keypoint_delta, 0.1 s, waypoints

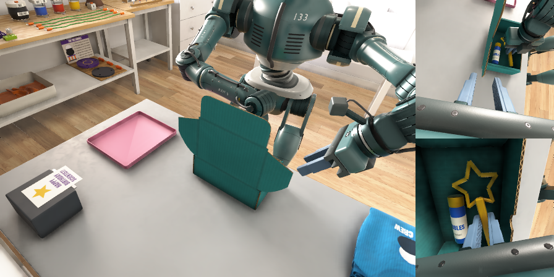R 157 552 571, 1 100 1, 40 -1 92, 13. L 232 371 385, -46 82 33, 59 0 81, 31. Base. Camera 600, 4 63 77, 100 -6 0

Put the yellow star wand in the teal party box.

R499513501503500504499500496 L500500500500500500500501500 B500500500
